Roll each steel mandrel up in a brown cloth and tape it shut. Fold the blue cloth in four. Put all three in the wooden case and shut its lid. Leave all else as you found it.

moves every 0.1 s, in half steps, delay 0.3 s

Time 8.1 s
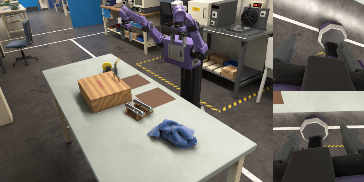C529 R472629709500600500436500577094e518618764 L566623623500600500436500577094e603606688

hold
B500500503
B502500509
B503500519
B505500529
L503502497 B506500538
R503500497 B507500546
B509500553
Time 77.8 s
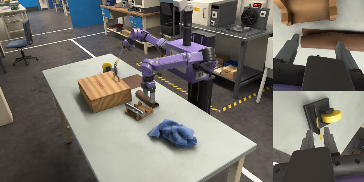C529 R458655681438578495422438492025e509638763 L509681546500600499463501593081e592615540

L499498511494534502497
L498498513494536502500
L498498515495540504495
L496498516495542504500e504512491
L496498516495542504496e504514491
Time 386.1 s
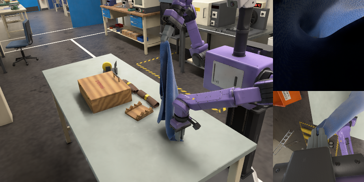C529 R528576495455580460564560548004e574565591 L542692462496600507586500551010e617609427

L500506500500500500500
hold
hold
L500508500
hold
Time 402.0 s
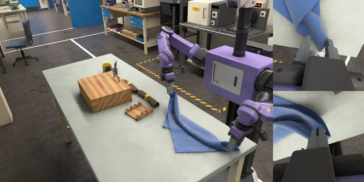C529 R539665532508599488482513598004e543601622 L601686439490598515586501551036e688629412

L456408483488468489500
L437412485488464487500e418404496
L422426489486460487500e402400505
L415444493487462489500
L437466497490472495500
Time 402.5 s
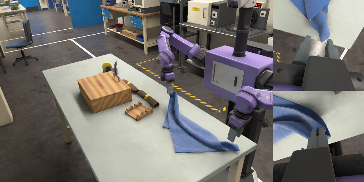C529 R540665532508599488482513598004e543601622 L594668436495600508576499565036e679616411

L466484499
hold
hold
R502500499
hold
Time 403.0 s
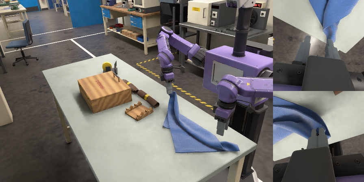C529 R539665532508599488482513598004e543601622 L583660435499600501563500577036e665604413

L498500501
hold
L498500501
R500500500
hold
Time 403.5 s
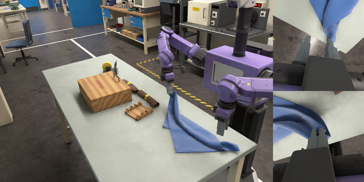C529 R539665532508599488482513598004e543601622 L583660435498600501563500577036e665604413

hold
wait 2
L490500501500496500500
L478500504502492499500
L464502506502488499500
L455504509502484499500
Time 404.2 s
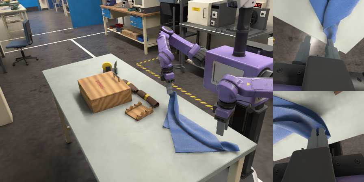C529 R539665532508599488482513598004e543601622 L583660435498600501563500577036e664603413

L446506509500480500500
L439508511500476500500
L429514512502472499500
L419520515502468501500e422490518
L415528514502464501500e417496522
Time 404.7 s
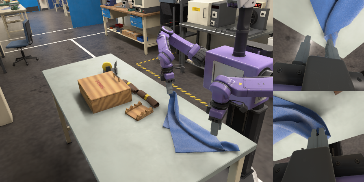C529 R539665532508599488482513598004e543601622 L574661436499600502554499584036e654599415

L413532515502460501500e413502525
L413544515502458499500
L415554516502456499500
L423566516504456499500
L433570513504458499500
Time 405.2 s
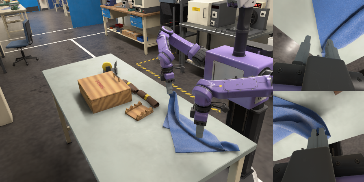C529 R539665532508599488482513598004e543601622 L557666439499600503531497595036e636598421

L448570508502468499500
L464564506502478499500e456532513
L478556502500488500500e470532504
L485548500
L490540501
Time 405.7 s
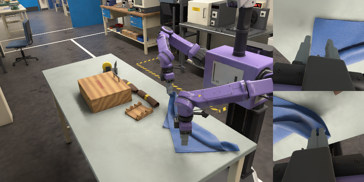C529 R539665532508599488482513598004e543601622 L542680442501600505503495600036e621603427

L494534502
L496522501
hold
hold
hold
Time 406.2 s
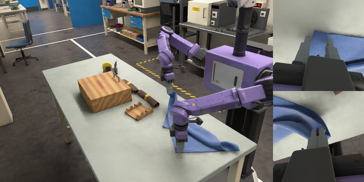C529 R539665532508599488482513598004e543601622 L539690442501600505499495600036e617607427

hold
hold
hold
L502498499
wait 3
L500502500
L500508500
L500514500
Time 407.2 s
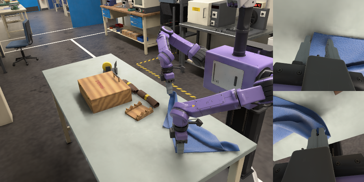C529 R539665532508599488482513598004e543601622 L539690442500600505499495600036e617607427

L500514500
L501512502
L501510502
hold
R500502500
L500506500
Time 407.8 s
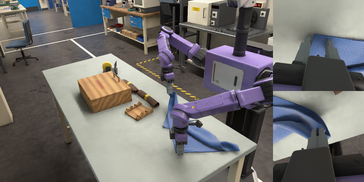C529 R539665532508599488482513598004e543601622 L539692442500600505499495600036e617608427

hold
L500506500500500500494
L501508502
L501508502500498500496
hold
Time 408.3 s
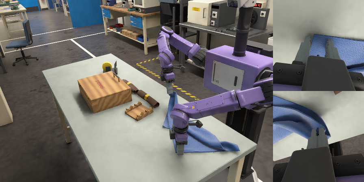C529 R540665532508599488482513598004e543601622 L539692443500600506499494600030e617608427

L501506502499500498495
L501506504
L501508504498500499496
hold
L501506504498500501495
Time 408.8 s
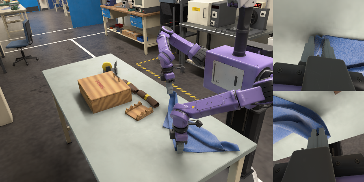C529 R540665533508599488482513598004e543601622 L539692443500600506499494600021e617608427

hold
L501508504500500500494
L502508506500500500494
L500506506
hold
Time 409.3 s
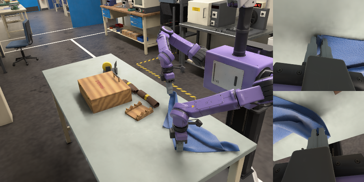C529 R540665532508599488482513598004e543601622 L539692444499600505499495600006e617608427

hold
L501508504501500498490
hold
hold
hold
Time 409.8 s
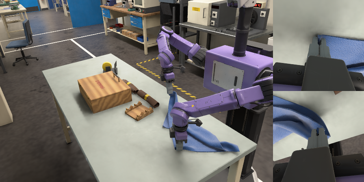C529 R540665532508599488482513598004e543601622 L539692445500600505499495600004e616608428

R495494495499498502500 L501496498499500502500
R489488491499496504500e496500495 L503484495499498502500
R484482486498496507500 L504472493497496505500
R481478485498496507500 L504464491499494504500
R479474483498494509500 L505460488498492507500
R476472482498494509500 L504456486498492507500
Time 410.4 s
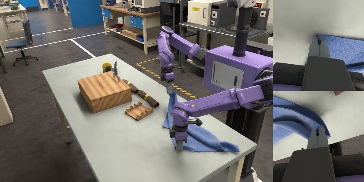C529 R538664532507599488481513597004e543601621 L539691444499600505498495600004e618606427

R473468477497494511500 L504450484498490507500
R470464473497494511500 L505444482498490507500e531474493
R466458470496492514500 L507434479496488509500e537474492
R463452467496492514500 L507428475497488511500
R459446464494492514500 L508420471495486512500
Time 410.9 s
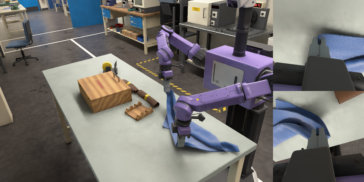C529 R533658527501599486477514596004e543598618 L540681442494600504492496600004e623600426

R456440461494492516500 L509414466496484514500
R452436457494490516500 L508408462496482514500
R450430456493490519500e498480465 L509404460496480516500e549470498
R449428454493490519500e498482465 L509398458496480516500e548472499
R447424453493490519500e498482463 L508396456496480516500e546474501
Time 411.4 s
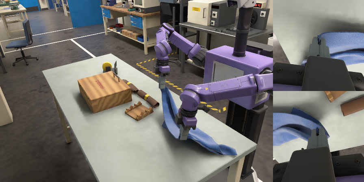C529 R525647520491598482470514594004e543592612 L542665436484599500483498598004e633593425

R447424453493490519500e501480460 L506392457496482516500e541474505
R448422455493492521500e501480458 L506394455494482516500e537474506
R448424455493492521500 L502394456495482518500e532476510
R450424456493492521500 L502398458495482518500e527478509
R452428457495492518500 L501402460497484518500e522482510
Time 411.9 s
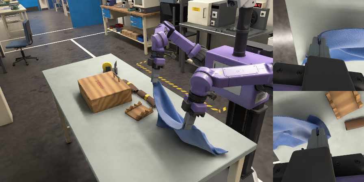C529 R513632510480595477461514591004e543588603 L543643426473596494469497595004e643588425

R454430461495492518500 L500406463496484516500e516484512
R459436464495494518500 L498412465496486516500e510484512
R462438469496494516500 L498418470496486514500e508484512
R468444474496496514500 L499428473498488513500
R473448477495496512500 L498434478497490511500
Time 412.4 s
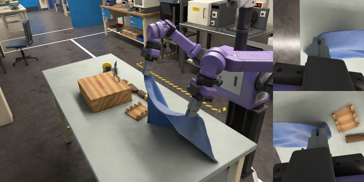C529 R503616501469591472455512588004e543585594 L544621418462592487459495591004e647584428

R477456479497496511500 L499442482497492511500
R480460481496496509500 L498448484496492509500
R483464484498496509500 L498454486496494509500
R486468487498496507500 L499460488498494509500
R488472489498498507500 L499466490498494507500
